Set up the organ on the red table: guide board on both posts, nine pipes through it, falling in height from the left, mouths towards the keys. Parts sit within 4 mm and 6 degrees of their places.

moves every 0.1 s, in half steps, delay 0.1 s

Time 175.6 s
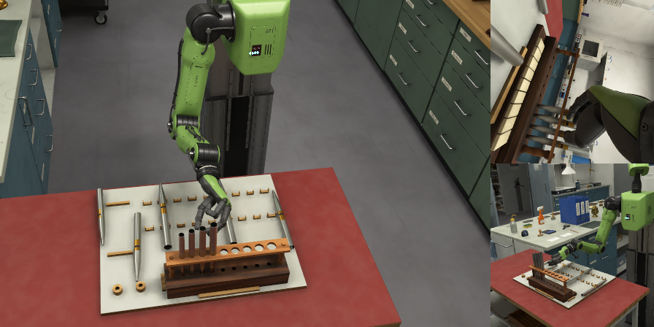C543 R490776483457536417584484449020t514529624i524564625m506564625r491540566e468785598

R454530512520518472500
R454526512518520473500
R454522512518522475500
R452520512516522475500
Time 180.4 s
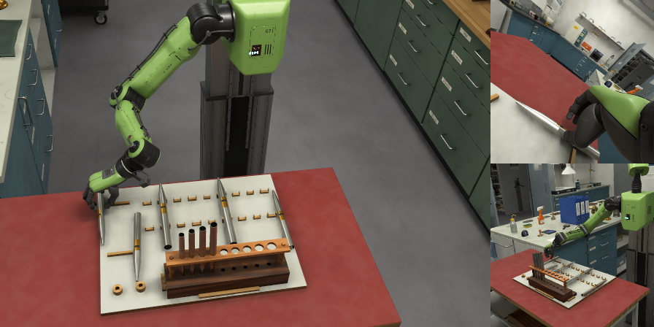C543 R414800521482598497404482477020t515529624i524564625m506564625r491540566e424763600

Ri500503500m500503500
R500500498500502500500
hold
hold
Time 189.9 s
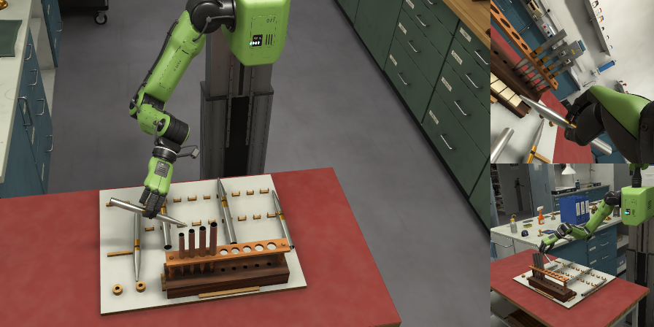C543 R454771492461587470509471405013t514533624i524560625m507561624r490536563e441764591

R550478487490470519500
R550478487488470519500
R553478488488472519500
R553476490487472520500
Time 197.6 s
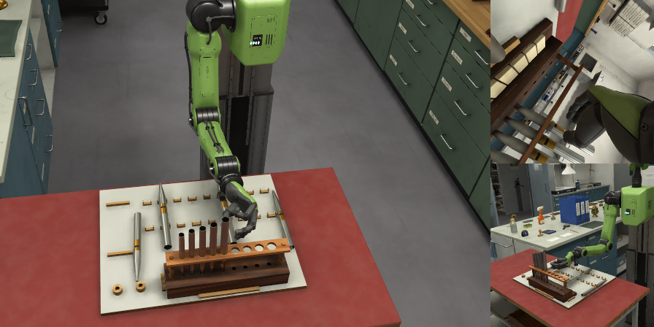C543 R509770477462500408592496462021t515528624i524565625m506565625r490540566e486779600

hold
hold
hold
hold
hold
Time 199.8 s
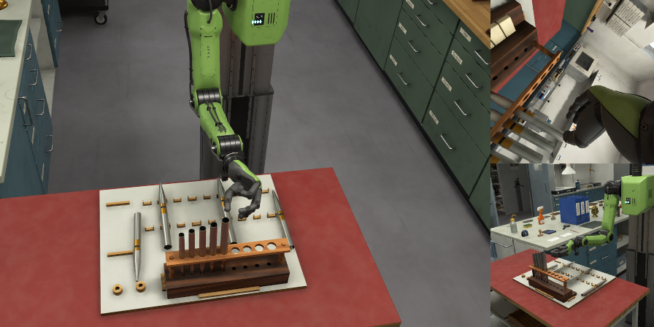C543 R510752479462500407592496462021t515528624i524565625m506565625r490540566e487761602

B500500552
R506500500 B500500562
B500500569
B500500572
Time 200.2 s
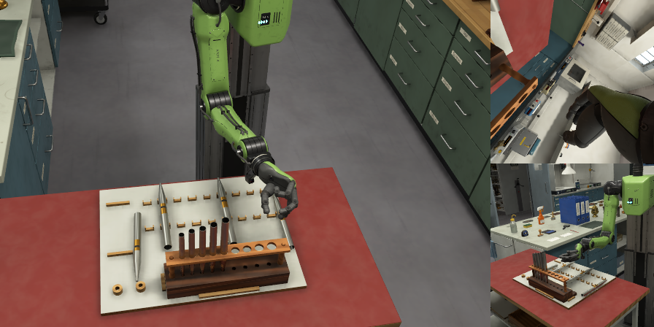C543 R535752479475500403597496475021t515528624i524565625m506565625r490540566e494761598

B500500570
B500500563
B500500553
B500500541
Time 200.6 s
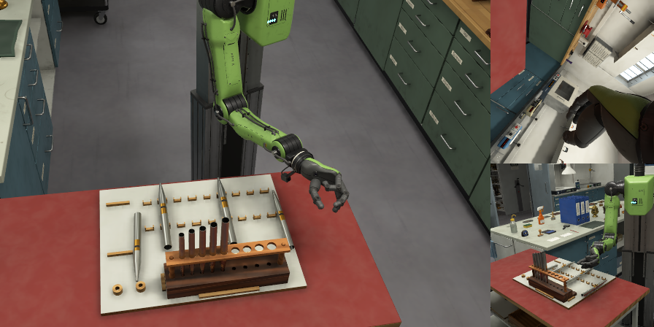C543 R573752487498500400600496497021t515528624i524565625m506565625r490540566e506761594

R498498500 B500500525
hold
R496500499
hold
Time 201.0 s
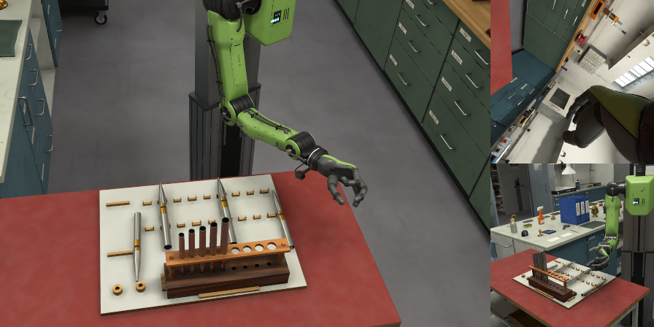C543 R583752491504500400600496504021t515528624i524565625m506565625r490540566e511761593

hold
hold
hold
R489500497504500493500t500497500i500503500m500503500
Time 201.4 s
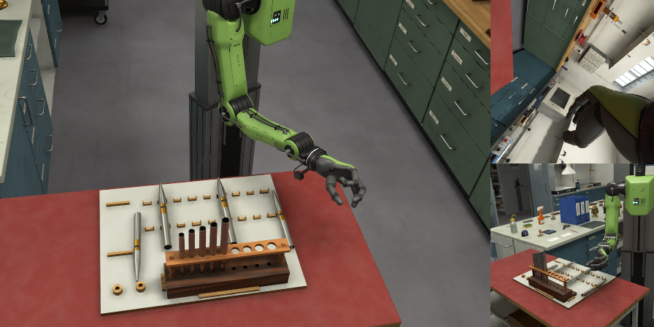C543 R582752491504500400600496504021t515528624i524565625m506565625r490540566e510761593

R477500491511500487500
R463498485515500480500t500498500
R456496480518500475500
R453494479520500472500
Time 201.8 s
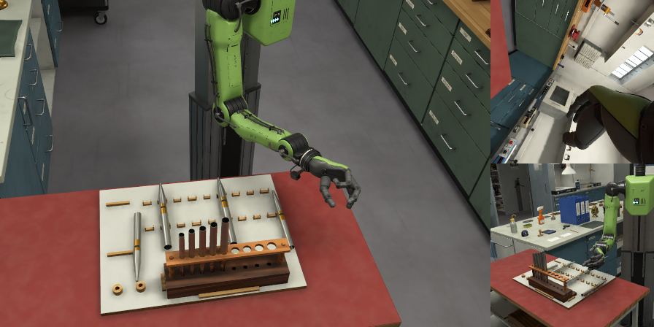C543 R578752489503506400599487503027t515526624i524568625m506568625r490540566e506761591

R453492477522500472500
R451492478522500472500
R451492478522500472500
R451494479522500474500
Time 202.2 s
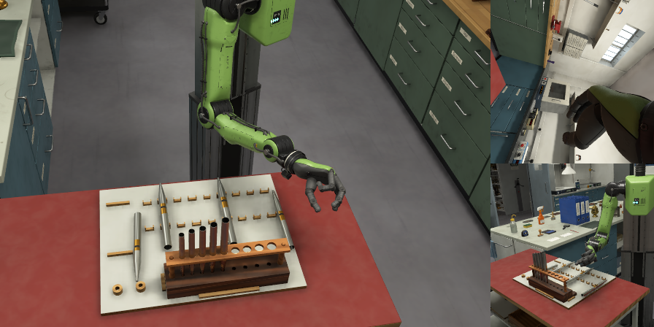C543 R567751484507522403593464498027t515526624i524568625m506568625r490540566e494760586

R452494481522500474500
R454496483524500473500
R455496485525500475500
R455496487525500475500
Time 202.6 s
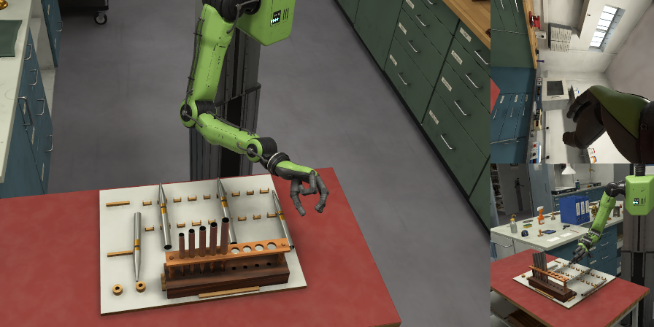C543 R556751481513537408585448491027t515526624i524568625m506568625r490540566e481757580

R456496489525500477500
R458494488525500477500
R458494490525500477500
R461494492525500477500
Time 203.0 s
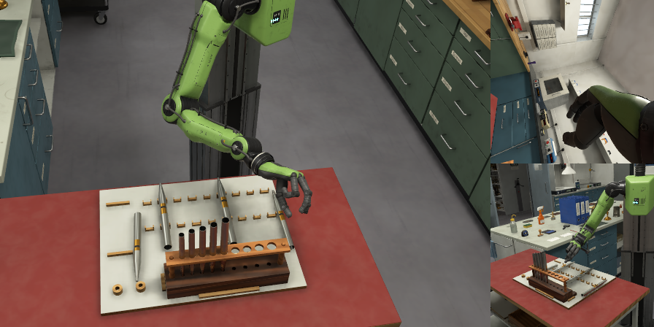C543 R547751479521550416575436481027t515526624i524568625m506568625r490540566e468751575

R463492491525500477500
R463490491525500477500
R463488491528502478500
R465488492528502478500
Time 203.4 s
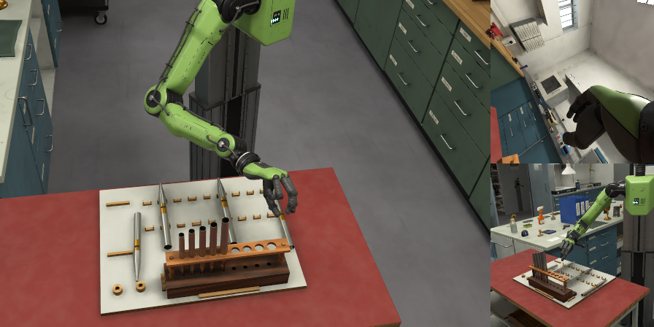C543 R539749478530560426563429468027t515526624i524568625m506568625r490540566e457742571

R467486492526502479500
R468484490526504479500
R468482488528504478500
R468482488528504478500
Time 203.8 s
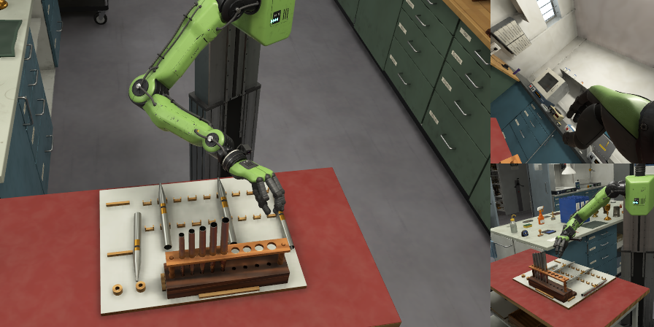C543 R532746476539568438551428453027t515526624i524568625m506568625r490540566e447732567

R470480487526504481500
R470480487526506481500
R470480487528508480500
R472482487529508482500
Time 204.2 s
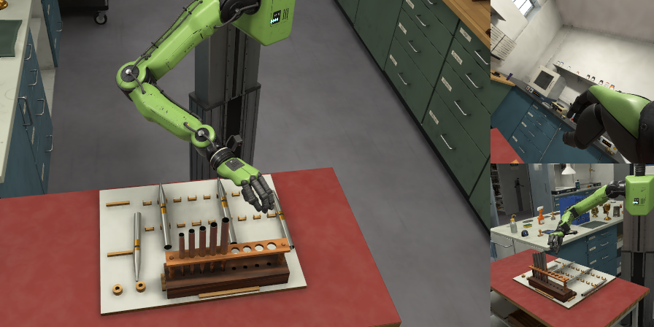C543 R526743474548573450539432438027t515526624i524568625m506568625r490540566e440719563

R472482487527508483500
R474484486529510482500
R474486486529512482500
R474488488529512482500
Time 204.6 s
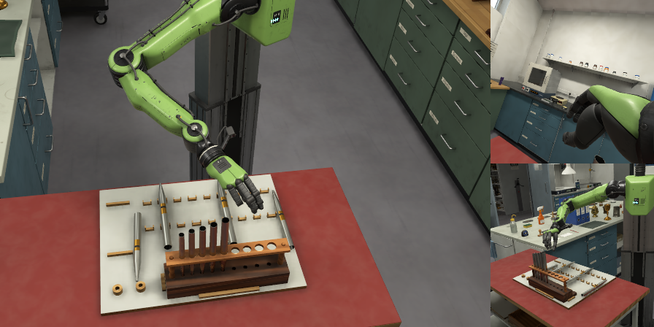C543 R520739472555575462525442422027t515526624i524568625m506568625r490540566e436705559

R477492489529512484500
R479496489531512484500
R481500490531514484500
R482502492531516484500
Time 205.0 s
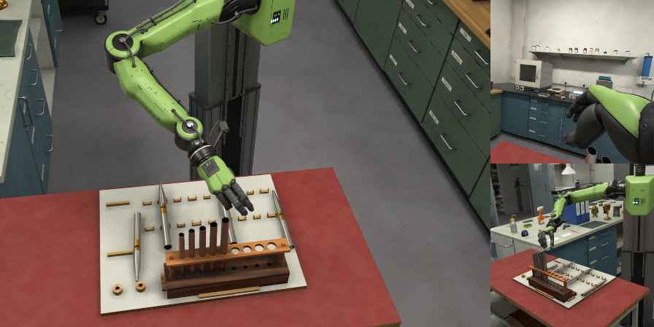C543 R515738470561575473512458410027t515526624i524568625m506568625r490540566e434692555

R482506494529516484500
R483510496529516484500
R484514496529516484500
R484518496527514485500
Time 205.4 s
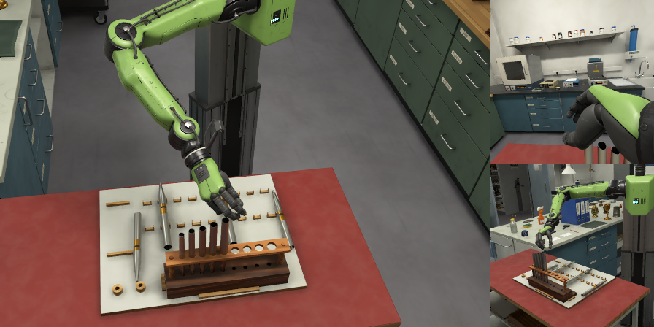C543 R512739469567572481499476403027t515526624i524568625m506568625r490540566e436682552

R485520498525514483500
R485518500521512484500
R486512502515508486500
R488508501507504488500
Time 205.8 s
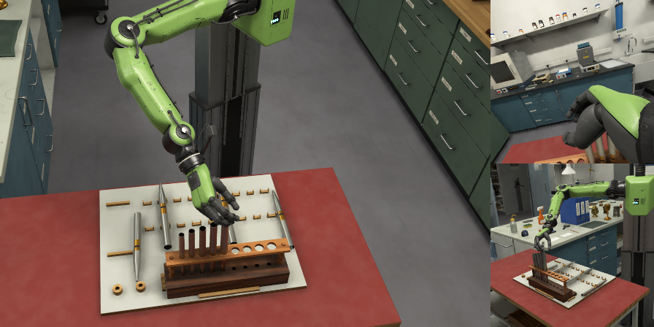C543 R509743469573566487487494401027t515526624i524568625m506568625r490540566e437679551

R492506502504502491500
R496504501500502494500
hold
hold
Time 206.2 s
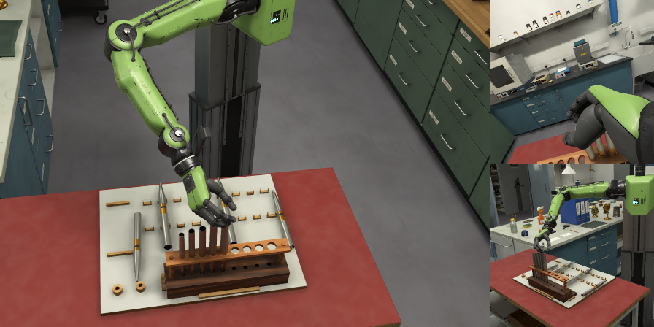C543 R507744469578561487484499401027t515526624i524568625m506568625r490540566e436683553

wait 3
R500500500
hold
hold
R498502499501500498500
R493504498500502494500
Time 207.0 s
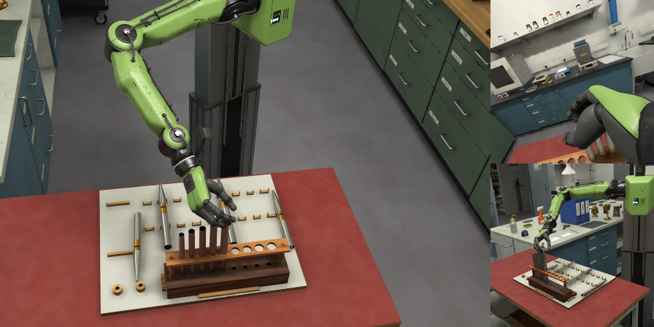C543 R507744469578561487484499401027t515526624i524568625m506568625r490540566e436683553

R486508495500502492500
R481510497500502492500
R483510498499500490500
R489508499498500490500
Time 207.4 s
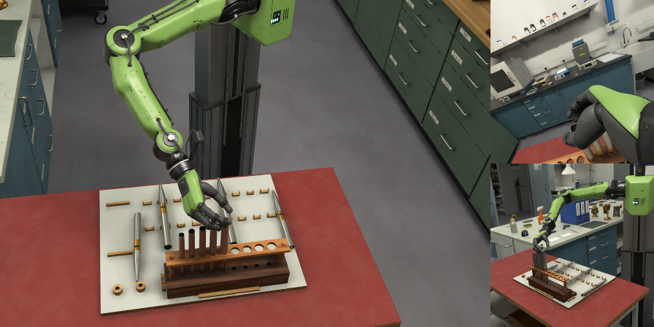C543 R505746468581557486483500401027t515526624i524568625m506568625r490540566e434688555

R496506499498500490500
R500504498499500488500
R500506500499500488500
R500506502497500488500
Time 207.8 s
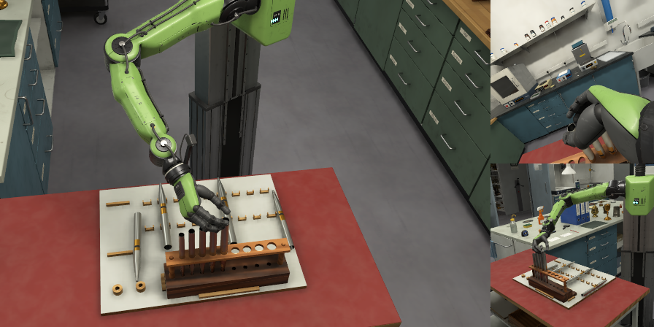C543 R503747468585551486483500401027t515526624i524568625m506568625r490540566e433695557

R500506500497500488500
R500506502499500488500
R500508500499500488500
R500508500497502488500
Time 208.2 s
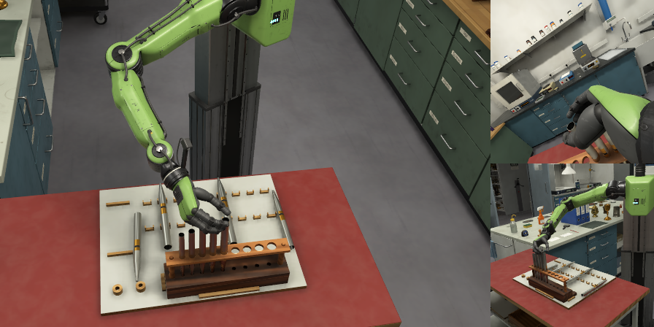C543 R503748468590542485484500401027t515526624i524568625m506568625r490540566e433703560

R500510500497502488500
R499510502498500490500
R499512502499500490500
R498514500499500490500
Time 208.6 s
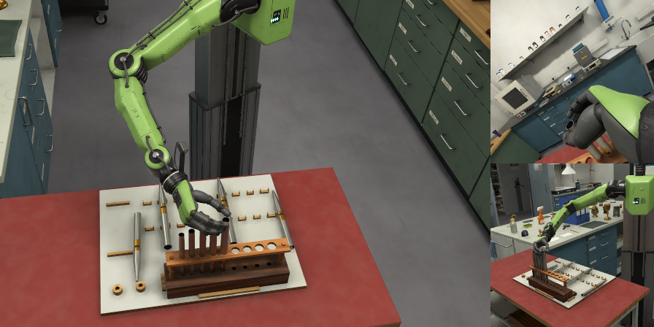C543 R503749468593534484483499401027t515526624i524568625m506568625r490540566e435709562

R500516498499500490500r500500501
R497518497502500491500
hold
R495520497504502493500
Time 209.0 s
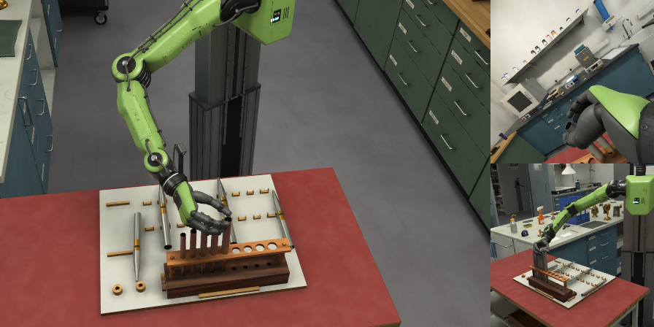C543 R504749468594530484484498401027t515526624i524568625m506568625r489540566e436714563

hold
Rr501501501
Rr502501501
Rr502501500
Rt500504500i500496500m500497500
Rt500505500i500495500m500496500r501500500
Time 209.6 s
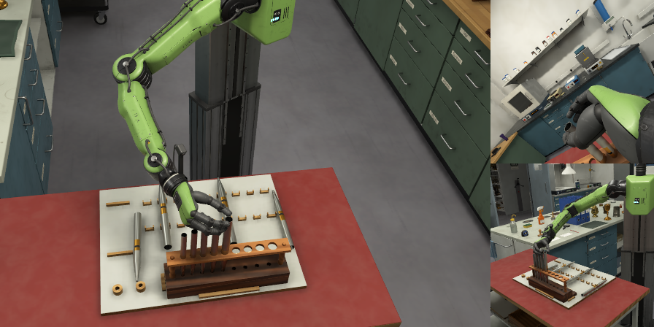C543 R504749468594529484484497401027t515526624i524568625m506568625r489540566e437714563

Ri500495500m500496500
Rt500504500i500495500m500496500
Rt500504500i500495500m500496500
Rt500504500i500495500m500496500
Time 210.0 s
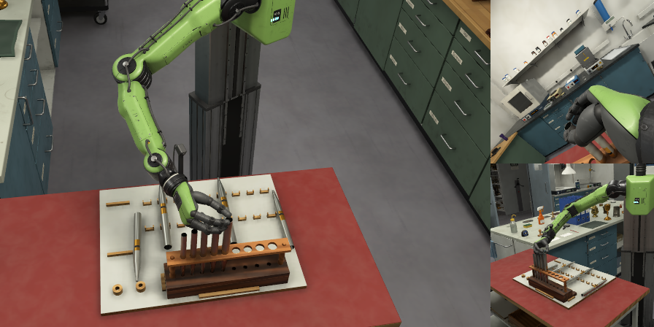C543 R504749468594529484484497401016t515531624i524562625m506563625r489540566e437714563

Rt500504500i500495500m500496500
Rt500499500i500495500m500501500
Ri500494500
Rt500502500i499498500m500499500
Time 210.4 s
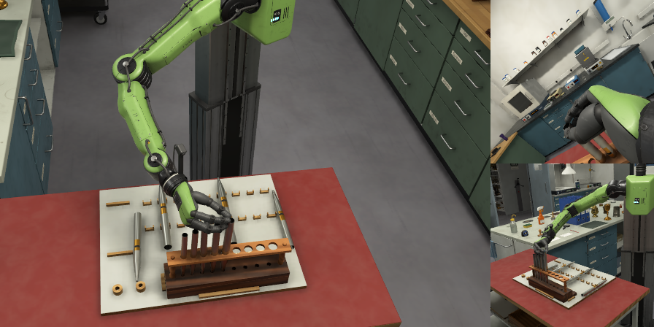C543 R504749468594529484484497401008t515534625i524556626m506560625r489540566e437714563

Rt500507498i499499499m500496499r501501499
Rt501511497i499498498m500494498r501500497
Rt501507498m500496499
Rr501500497
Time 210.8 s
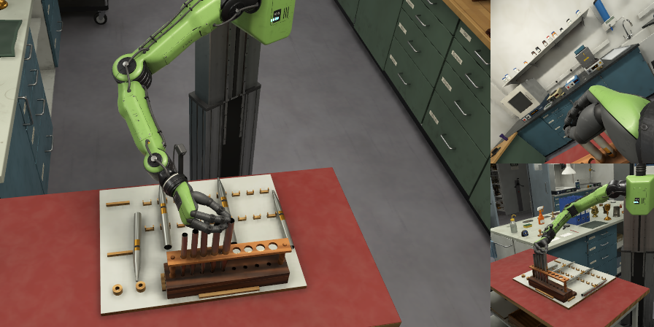C543 R504749468594529484484497401005t515536624i523553625m506560625r489540565e437714563

Rr501500497
hold
Rr501501498
hold
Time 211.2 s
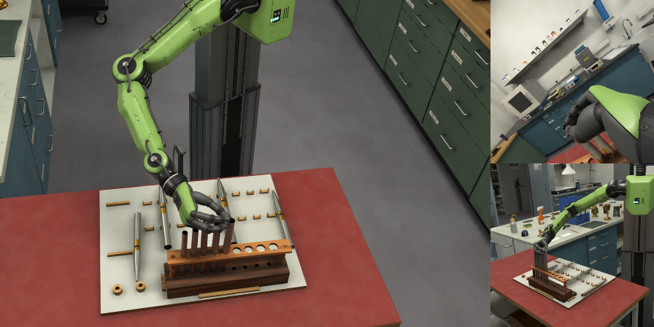C543 R504749468594529484484498401001t515539623i523551624m506559625r489539561e437715563

Rr500500502
Rr500500502
Rr500500502
Rr501500502
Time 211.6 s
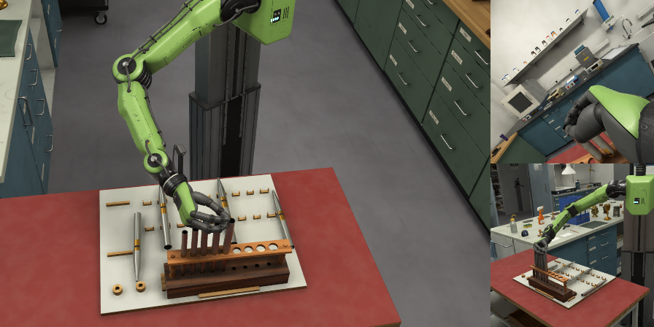C543 R504749468594529484484498401001t515539623i523551624m506559625r488539561e437715563

hold
Rr501500502
hold
hold
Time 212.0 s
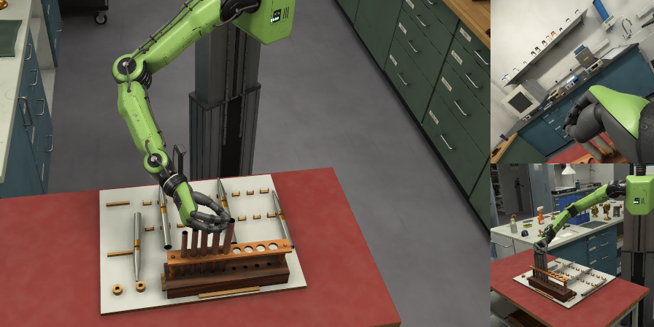C543 R504749468594529484484498401001t515539623i523551624m506559625r488539563e437715563

hold
hold
hold
R495520495504502493500
R495520495504502491500
